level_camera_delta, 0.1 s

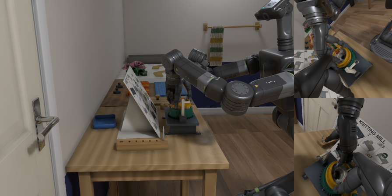R 153 361 1267, 3 99 -10, -94 0 -34, 79, tips 15 1 125, 24 94 126, 6 97 125, -10 40 63, -21 39 57. L 127 359 1187, -4 99 -17, -18 -17 -97, 70, tips 15 12 123, 15 -103 124, 6 -43 74, -10 -40 66, -22 -39 59. Base. Camera 498, -1 26 96, 100 2 0

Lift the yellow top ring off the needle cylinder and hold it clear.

R499499500500500500485t502542495i498478500m500477498r500500498l501500498 L499509496496499500485t500501499i500511502m500500500r500500500l500500500
